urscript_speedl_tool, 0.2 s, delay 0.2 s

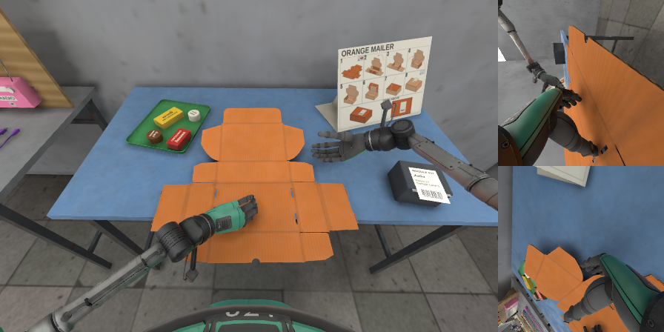R 225 472 489, -99 7 15, 12 92 37, 94, tips 15 -8 124, 21 102 126, 4 101 125, -13 101 122, -28 100 104. L -43 561 294, 2 63 77, -100 5 -1, 92, tips 15 7 124, 22 -101 125, 4 -100 125, -12 -100 122, -28 -100 105. Base. Head 0 48. Camera 577, 0 77 63, 100 0 0

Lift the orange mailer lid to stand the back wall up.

speedl(in_tool([0.141, 0.069, 0.057, -0.35, 0.56, 0.48]), a=5) # right
rq_move(0) # right
set_thumb([0.000, 0.000, 0.000]) # right
set_index([0.000, 0.005, 0.000]) # right
set_middle([0.000, 0.007, 0.000]) # right
set_ring([0.000, 0.000, 0.000]) # right
set_little([0.000, 0.000, 0.000]) # right
speedl(in_tool([-0.001, -0.002, -0.001, 0.00, 0.00, 0.00]), a=5) # left
rq_move(51) # left
set_thumb([0.000, 0.000, 0.000]) # left
set_index([0.000, 0.000, 0.000]) # left
set_middle([0.000, 0.000, 0.000]) # left
set_ring([0.000, 0.000, 0.000]) # left
set_little([0.000, 0.000, 0.000]) # left
set_base([0.000, 0.000, 0.00])
set_head([0.00, 0.00])
